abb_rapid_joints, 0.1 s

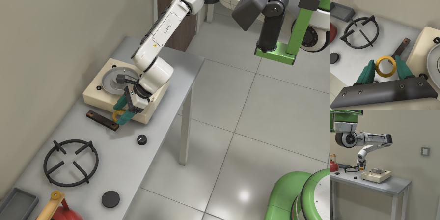R joints 22 90 -113 97 -131 40 62, 859 263 103, 51 39 -76, 61 -79 0, 57. Torso joints 515. Base. Camera 402 950 1109, 24 -59 -77, -92 -39 1
MoveAbsJ [22.1,89.7,-112.7,97.0,-131.1,40.4,61.5], vmax, fine, tool0;
g_MoveTo 56.6;
Set_torso [515.0];
Set_base [0.0,0.0,0.0];

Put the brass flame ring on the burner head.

MoveAbsJ [26.8,93.1,-114.5,96.0,-125.8,35.6,56.8], vmax, fine, tool0;
g_MoveTo 47.0;
Set_base [0.1,0.0,0.0];
